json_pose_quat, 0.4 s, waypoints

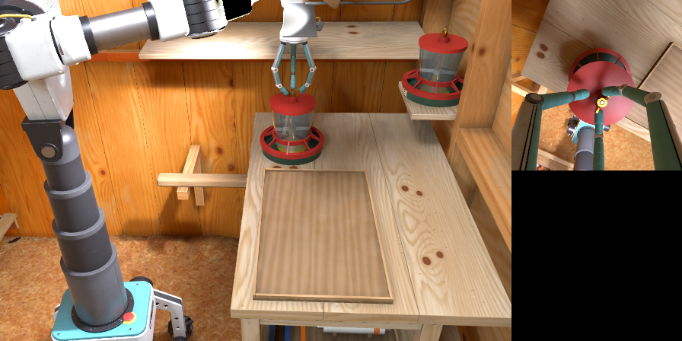R 632 178 195, 0 0 -100, -12 -99 0, 30, tips 0 -21 200, 19 5 199, -19 15 200. Base. Camera 449 -1154 840, 4 82 -57, 100 -7 -2
{"arm": {"position": [0.632, 0.178, 0.195], "rotation": [0.000, -0.998, 0.059, 0.001], "gripper": 0.030, "thumb": [0.000, -0.021, 0.200], "index": [0.019, 0.005, 0.199], "middle": [-0.019, 0.015, 0.200]}, "base": [0.000, 0.000, 0.000]}

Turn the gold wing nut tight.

{"arm": {"position": [0.632, 0.177, 0.195], "rotation": [0.001, -0.997, 0.072, 0.002], "gripper": 0.029, "index": [0.014, 0.022, 0.199], "middle": [-0.016, -0.002, 0.197]}}
